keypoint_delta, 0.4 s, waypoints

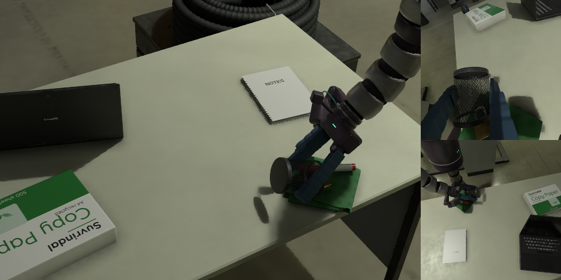R 194 1072 1083, -70 66 -29, -28 11 95, 85. Camera 1127, 1 67 74, 100 -2 0

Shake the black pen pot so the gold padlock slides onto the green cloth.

R497494512498501508503499490
